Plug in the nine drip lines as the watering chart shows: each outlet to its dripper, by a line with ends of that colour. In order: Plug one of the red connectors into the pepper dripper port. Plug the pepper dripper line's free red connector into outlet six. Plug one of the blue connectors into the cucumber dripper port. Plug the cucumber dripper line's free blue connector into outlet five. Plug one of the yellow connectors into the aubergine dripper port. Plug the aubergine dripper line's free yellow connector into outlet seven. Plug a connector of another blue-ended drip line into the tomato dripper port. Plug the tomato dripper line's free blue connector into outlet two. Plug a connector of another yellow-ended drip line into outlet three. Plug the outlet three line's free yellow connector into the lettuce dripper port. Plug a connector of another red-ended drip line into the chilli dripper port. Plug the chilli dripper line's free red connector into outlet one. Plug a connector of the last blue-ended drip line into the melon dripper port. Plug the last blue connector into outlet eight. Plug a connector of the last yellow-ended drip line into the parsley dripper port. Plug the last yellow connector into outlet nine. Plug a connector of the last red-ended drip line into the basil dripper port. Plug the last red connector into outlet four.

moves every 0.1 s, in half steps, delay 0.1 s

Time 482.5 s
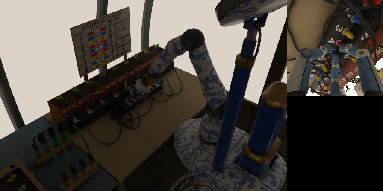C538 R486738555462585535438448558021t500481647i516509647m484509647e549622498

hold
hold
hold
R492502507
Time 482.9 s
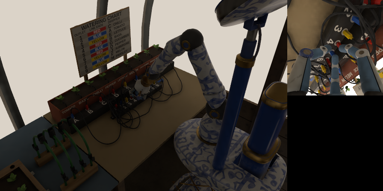C538 R486739555461585536438447558021t500481647i516509647m484509647e548623498

R485504514
R480504519
R479502520502500501500
R484500516
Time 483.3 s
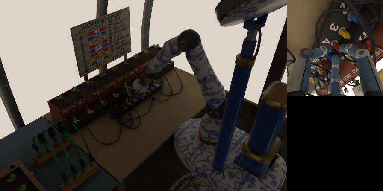C538 R482740558461585536438447558021t500481647i516509647m484509647e546625500

R490500510
hold
R499500502
hold
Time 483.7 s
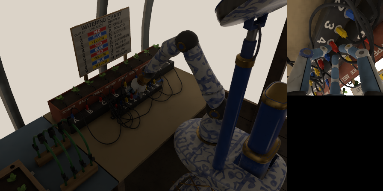C538 R480740560461585536438447558021t500481647i516509647m484509647e544626501

hold
Ri495497500m505497500
Ri490494495m510494495
Ri490494495m510494495
Ri490494494m510494494
Ri490495494m510495494
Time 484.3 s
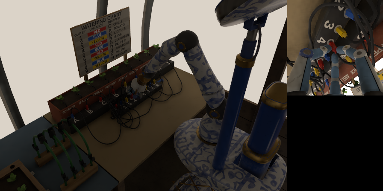C538 R480740560461585536438447558011t500481647i510506645m490505644e544626501

Rm510496494
hold
Ri490498495m510498495
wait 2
R497510501
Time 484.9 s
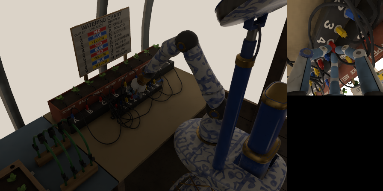C538 R480740561461585536438447558009t500482647i510503644m491503644e544626501

R495520502
R497526501
R500530500
R501530498i491497496m506497497
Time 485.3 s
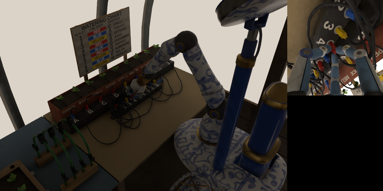C538 R479741561461584537438446557010t500482647i510505644m492505643e543627502

R499532497
hold
R498522499
R497520501
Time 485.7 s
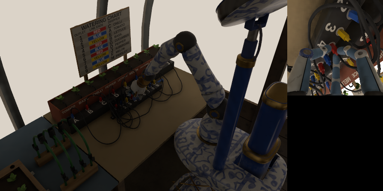C538 R479743561460584537439445557013t500482647i510508644m492508642e542628504

R497520501
R496520502
hold
R497510501
R500500500
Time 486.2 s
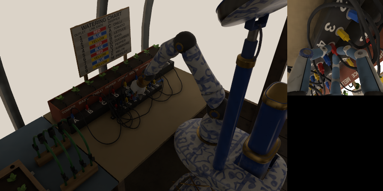C538 R479743561460584537439446557012t500482647i510507643m492507642e542628504

R500490500
R500486500
R500488500m507497496
R501492498i491498495m508499496
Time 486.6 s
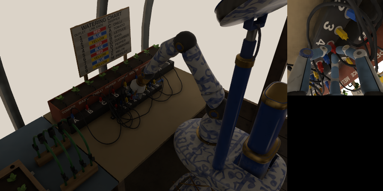C538 R479742561461585536438447558010t500482647i510505644m491504643e543627502

Ri491499496
Rm508499497
Rt500499500i509506503m491507504
R501498498t500493500i516510503m484511504
R501502498t500489500i522514502m477515503
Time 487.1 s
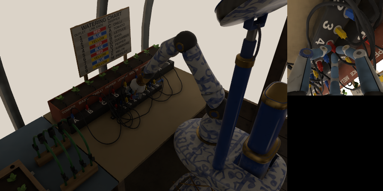C538 R479741561461585536438447558014t500481647i512507645m489506645e543627502

Ri520512501m486508501
R504502498i515509500m491505500
R508496493t500498500
R514490487498500499500
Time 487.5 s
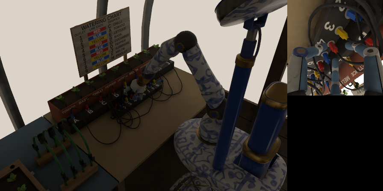C538 R480742561461585536438447558048t500471647i531519647m474516647e543627502

R524478477494498494500i503501500
R537466468487494490500i500499500m497500500
R546452459480492486500i498496500m498499500
R551440455478492483500i494495500m502498500
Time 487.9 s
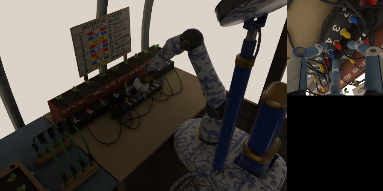C538 R486736555464589529434454559053t500470647i534520647m471517647e549623499

R553428452479496481500i493495500m503498500
R554422450480500482500i494497500
R548428456484504479500m502499500
R540438463488506477500
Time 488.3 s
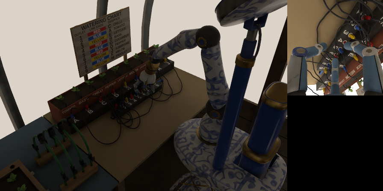C538 R498720543476596515428472563046t500470647i527516647m473515647e562616490

R526454474491506479500
R519470483493506484500
R508486493496504491500
hold
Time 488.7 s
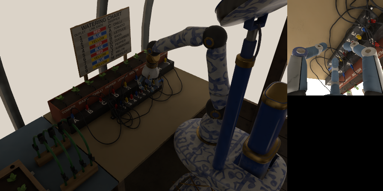C538 R504712538489599510428485568044t500470647i526515647m474515647e568614486

R500500500
hold
hold
hold
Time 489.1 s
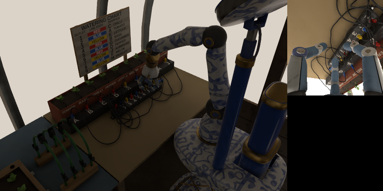C538 R504711538490599510428486568044t500470647i526515647m474515647e568615486

hold
hold
hold
hold
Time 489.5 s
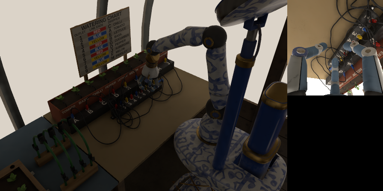C538 R504711538490599510428486568044t500470647i526515647m474515647e568615486

done
